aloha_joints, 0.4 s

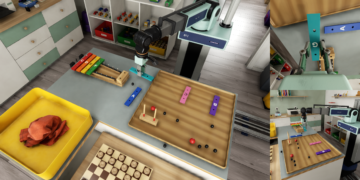R joints 20 93 83 85 0 -93 80, 641 -209 103, 0 0 -100, 99 -16 0, 29. Torso joints 607. Camera 1326 92 812, -58 -29 -76, -45 89 0
[0.341, 1.625, 0.083, 0.085, 0.004, -1.627, 1.394, 0.30, 0.607]

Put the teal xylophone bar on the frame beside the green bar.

[0.437, 1.626, 0.100, 0.103, -0.003, -1.628, 1.657, 0.02, 0.607]
